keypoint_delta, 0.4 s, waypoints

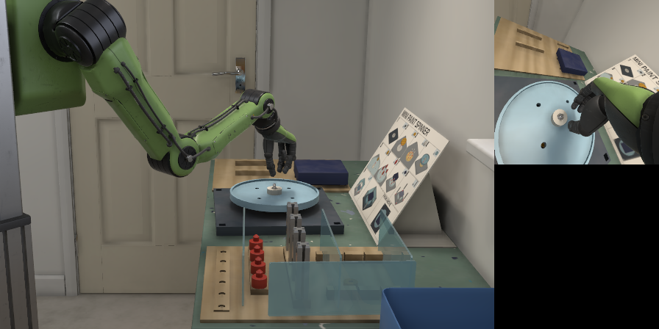R 86 494 1747, 2 100 0, 63 -2 78, 25, tips 15 28 124, 24 68 126, 6 69 125, -10 40 66. Base. Camera 627, 0 27 96, 100 -1 0

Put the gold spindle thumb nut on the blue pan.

R524479431495499508501500489t499499500i500499500m500498500r500501500 B500500500
